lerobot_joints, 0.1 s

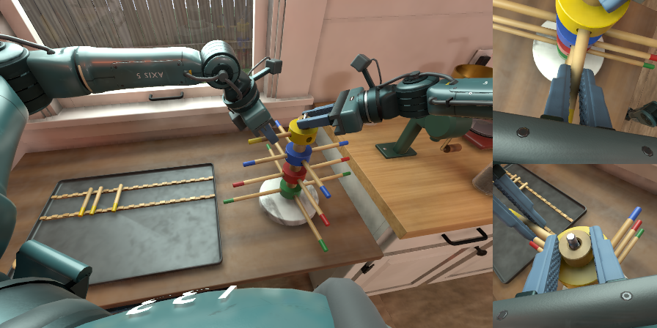R joints 106 17 -127 73 9 35 -91, 571 60 319, 10 86 -50, 99 -12 0, 30. L joints 94 48 -95 105 -91 56 6, 519 125 290, 33 -41 -85, -78 -63 0, 11. Torso joints 489. Base. Head 21 45. Camera 103 30 619, 66 25 -71, 36 -93 0
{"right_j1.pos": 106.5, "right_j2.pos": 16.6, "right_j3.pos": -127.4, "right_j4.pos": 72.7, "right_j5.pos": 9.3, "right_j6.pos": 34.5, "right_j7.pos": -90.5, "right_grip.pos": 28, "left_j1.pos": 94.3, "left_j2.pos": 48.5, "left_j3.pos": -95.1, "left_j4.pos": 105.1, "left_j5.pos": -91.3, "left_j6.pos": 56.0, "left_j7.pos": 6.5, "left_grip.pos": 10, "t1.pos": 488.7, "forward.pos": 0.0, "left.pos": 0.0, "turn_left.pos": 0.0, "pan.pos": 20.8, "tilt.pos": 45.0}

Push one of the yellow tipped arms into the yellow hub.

{"right_j1.pos": 105.6, "right_j2.pos": 15.6, "right_j3.pos": -127.6, "right_j4.pos": 72.0, "right_j5.pos": 9.1, "right_j6.pos": 34.8, "right_j7.pos": -90.6, "right_grip.pos": 19, "left_j1.pos": 93.7, "left_j2.pos": 45.3, "left_j3.pos": -94.6, "left_j4.pos": 102.0, "left_j5.pos": -91.3, "left_j6.pos": 55.1, "left_j7.pos": 6.1, "left_grip.pos": 0, "t1.pos": 488.0, "forward.pos": -0.1, "left.pos": 0.1, "turn_left.pos": 0.0, "pan.pos": 20.7, "tilt.pos": 45.0}
